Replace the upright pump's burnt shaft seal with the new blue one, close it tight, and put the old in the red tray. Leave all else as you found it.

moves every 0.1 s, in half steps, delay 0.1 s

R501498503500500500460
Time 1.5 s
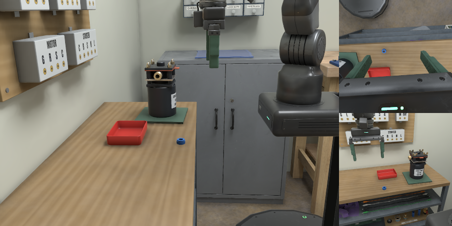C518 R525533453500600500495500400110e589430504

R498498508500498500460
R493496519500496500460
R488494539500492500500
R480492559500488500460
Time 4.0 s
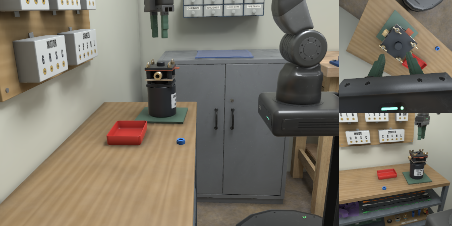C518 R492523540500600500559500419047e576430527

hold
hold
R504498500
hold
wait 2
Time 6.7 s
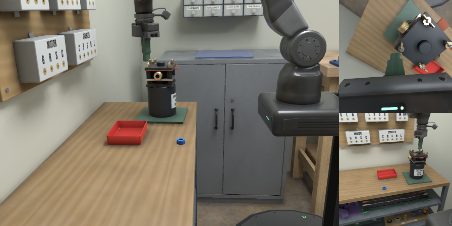C518 R482544543500600501559500419000e560437527

R566496528
R527498564498500499500
R474498567
R437500525
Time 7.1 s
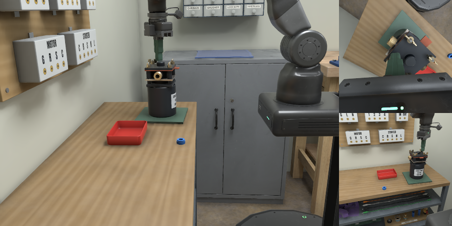C518 R489543550500600500559500419000e562436531

R435500473
R478498436
R531498433
R568496475
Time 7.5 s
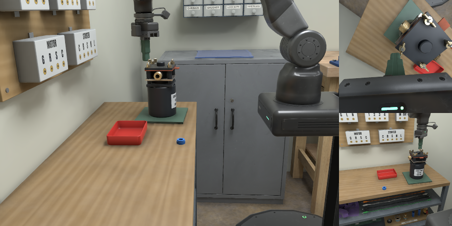C518 R482543543500600500559500419000e560437527

R571498528
R526500566
R471498568
R437498525
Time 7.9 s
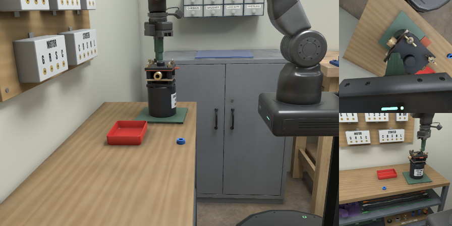C518 R489543550500600500559500419000e562436531

R434500472
R478498436
R531498431
R568496475
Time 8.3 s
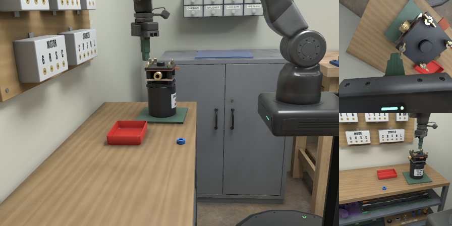C518 R480543545500600500559500419000e560437527

R569498527
R527498564
R474498567
R437500525
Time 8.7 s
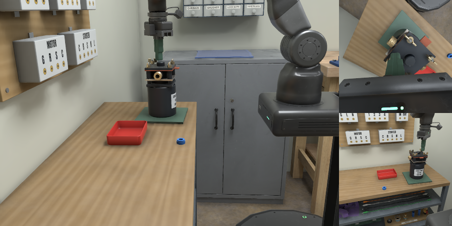C518 R489543550500600500559500419000e563435531

R433500474
R478498436
R531498431
R568496475
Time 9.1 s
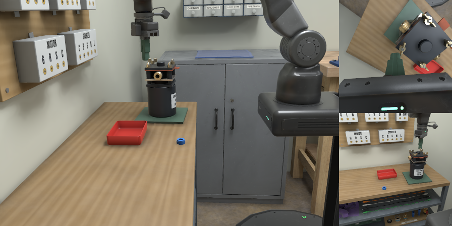C518 R480543545500600500559500419000e560437527

R569496527
R526498566
R474498567
R439500526
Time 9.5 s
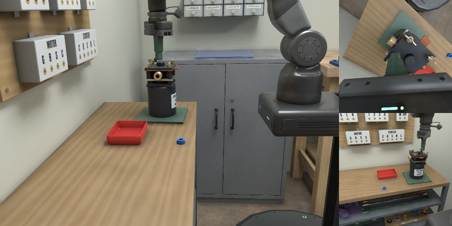C518 R487543552500600500559500419000e563435531

R432500476
R467498453
R508496457
R517488475
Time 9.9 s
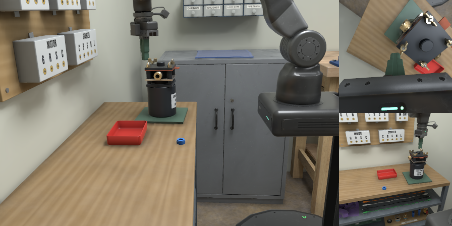C518 R479543545500600500559500419000e558438528

R504482487
R494484484
R490490471
R486496455
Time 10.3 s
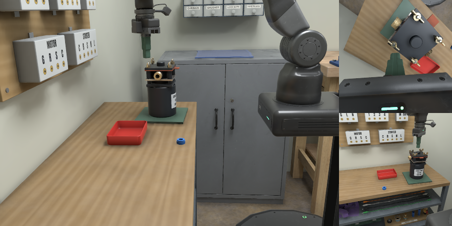C518 R479540542500600500559500419000e559437527

R484498446
R488504452
R492508467
R496516485
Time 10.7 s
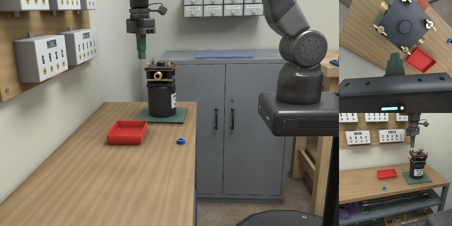C518 R476540532500600500559500419000e557439523

R500520496
R502514501
R502504501
hold
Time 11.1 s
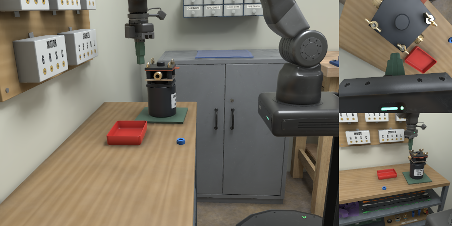C518 R475544531500600500559500419000e555439522

hold
R510500485
R519500469
R528498465
R531496473
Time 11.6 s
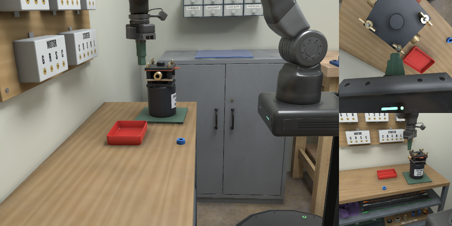C518 R478544526500600500559501419000e558438521

R537498487
R539498508
R536498522
R531498533
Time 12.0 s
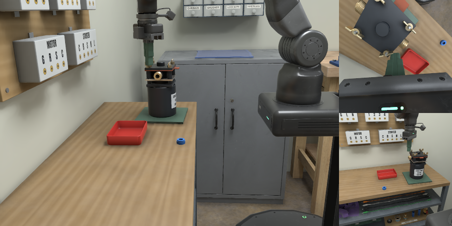C518 R484544525500600500559500419000e564435521

R501498552
R468500560
R441500525
R435498473
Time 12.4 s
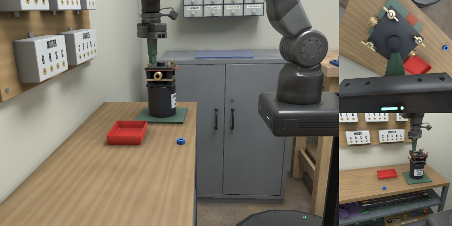C518 R480544535500600499559499419000e559437524

R476498435
R529498432
R568496475
R571496528
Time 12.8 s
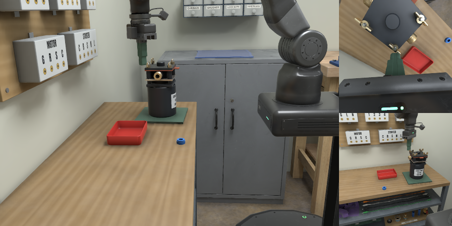C518 R481544524500600501559500419000e562436520

R527498564
R474500567
R437500525
R434500472
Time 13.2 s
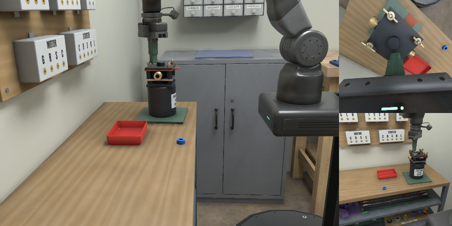C518 R483543535500600500559500419000e559437524

R476498435
R531498433
R568496475
R571496528
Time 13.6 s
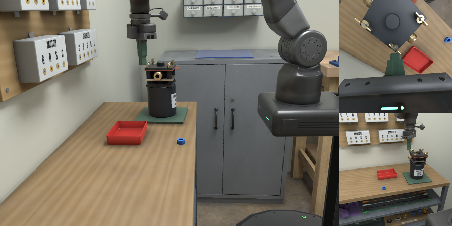C518 R481543524500600500559500419000e562436520

R527498564
R471498568
R437500525
R434500472
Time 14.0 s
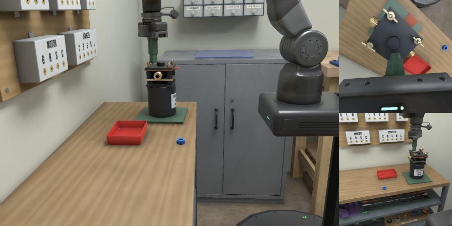C518 R482543535500600500559500419000e559437524

R478498436
R529498432
R566496474
R569498527
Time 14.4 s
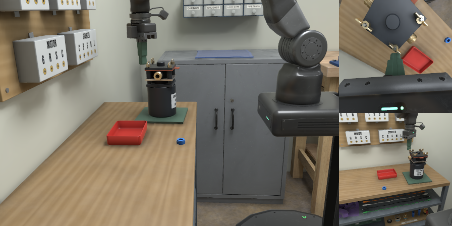C518 R483543524500600500559500419000e562436520

R527498564
R474498567
R437500525
R435500473
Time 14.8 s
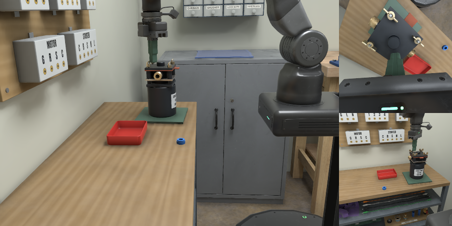C518 R480543535500600500559500419000e559437524

R479498434
R531498433
R568496475
R572496526
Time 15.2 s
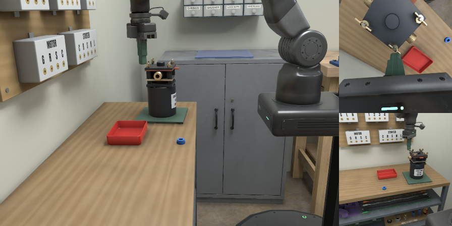C518 R481543524500600500559500419000e562436520

R535498548
R498498541
R489490523
R501482507
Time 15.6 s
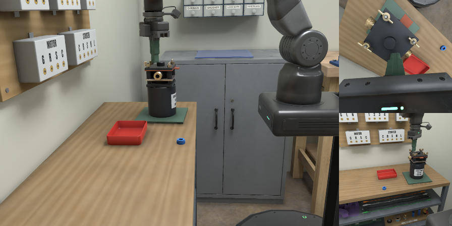C518 R486542532500600500559500419000e565435524

R520484492
R529490481
R532498476
R528508478
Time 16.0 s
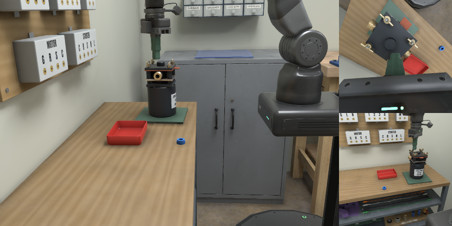C518 R490540530500600500559500419000e569433523

R517516488
R509522495
R503516499
hold
